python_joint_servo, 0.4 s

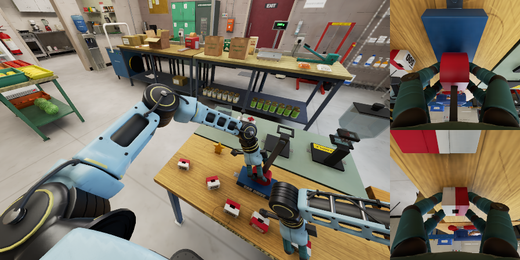R joints 99 27 -127 114 82 -88 89, 367 -205 788, -1 -53 -85, 100 -4 1, 36, tips 18 -25 130, 19 27 130, -19 27 130, -19 -25 130. L joints 101 16 -122 78 -44 41 37, 519 -40 847, -1 -53 -85, 100 0 -1, 36, tips 19 25 130, 19 -27 130, -19 -26 130, -19 26 130. Torso joints 637. Base. Camera 126 44 1345, 64 39 -66, 52 -86 0
right.servo_j([1.721, 0.463, -2.218, 1.986, 1.436, -1.545, 1.559])
right.gripper.move(0.036)
right.move_thumb(0.018, -0.025, 0.130)
right.move_index(0.019, 0.027, 0.130)
right.move_middle(-0.019, 0.027, 0.130)
right.move_ring(-0.019, -0.025, 0.130)
left.servo_j([1.759, 0.280, -2.137, 1.367, -0.769, 0.707, 0.651])
left.gripper.move(0.036)
left.move_thumb(0.019, 0.025, 0.130)
left.move_index(0.019, -0.027, 0.130)
left.move_middle(-0.019, -0.026, 0.130)
left.move_ring(-0.019, 0.026, 0.130)
torso.move(0.637)
base.move(0.000, 0.000, 0.000)

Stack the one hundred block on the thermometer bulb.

right.servo_j([1.718, 0.463, -2.219, 1.982, 1.436, -1.541, 1.556])
right.gripper.move(0.021)
right.move_thumb(0.019, -0.010, 0.125)
right.move_index(0.019, 0.001, 0.122)
right.move_middle(-0.019, 0.001, 0.122)
right.move_ring(-0.019, -0.002, 0.122)
left.servo_j([1.724, 0.270, -2.145, 1.347, -0.779, 0.686, 0.639])
left.gripper.move(0.021)
left.move_thumb(0.019, 0.011, 0.127)
left.move_index(0.019, -0.001, 0.122)
left.move_middle(-0.019, 0.000, 0.121)
left.move_ring(-0.019, 0.001, 0.122)
